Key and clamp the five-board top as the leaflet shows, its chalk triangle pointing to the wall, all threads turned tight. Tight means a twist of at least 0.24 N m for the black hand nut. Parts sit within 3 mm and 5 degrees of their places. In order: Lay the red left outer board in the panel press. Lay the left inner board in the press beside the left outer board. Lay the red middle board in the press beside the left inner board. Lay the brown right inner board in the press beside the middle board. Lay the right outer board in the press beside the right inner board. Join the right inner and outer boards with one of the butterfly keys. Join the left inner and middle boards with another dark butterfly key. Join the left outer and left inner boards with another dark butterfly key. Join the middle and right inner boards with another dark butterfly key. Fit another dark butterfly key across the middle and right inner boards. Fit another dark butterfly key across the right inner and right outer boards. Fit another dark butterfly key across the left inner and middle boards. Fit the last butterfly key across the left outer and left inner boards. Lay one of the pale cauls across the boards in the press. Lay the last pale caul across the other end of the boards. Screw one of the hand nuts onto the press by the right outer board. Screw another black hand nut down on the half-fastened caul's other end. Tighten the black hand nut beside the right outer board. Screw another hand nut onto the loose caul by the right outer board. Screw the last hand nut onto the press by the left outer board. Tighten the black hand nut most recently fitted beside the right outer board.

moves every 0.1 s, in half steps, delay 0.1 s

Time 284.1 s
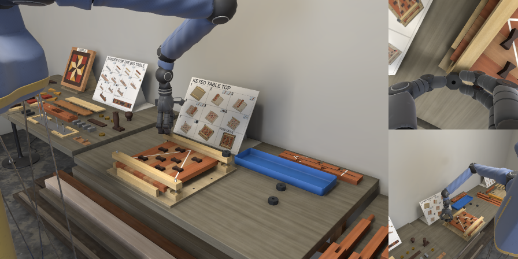C523 R466664639501600500462500408024t500476658i515521659m485523660e517524563

R498500498502590500500
R498500498500588500500
R498500498500588500500
R496500498502590500500e500516490
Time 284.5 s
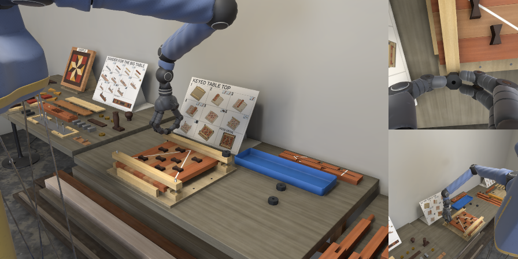C523 R466664639501600499412500453024t500476658i515521659m485523660e518528560

R496500498502590498500
R496500498500588498500
R498500498500588500500
R498500498500590500500e500514492
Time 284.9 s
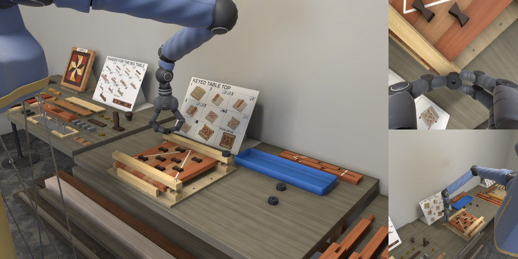C523 R466664639500600499405500530024t500476658i515521659m485523660e518531558

R496500496500590498500
R496500498500588498500
R496500498500590500500
R496500498500588500500e498516494
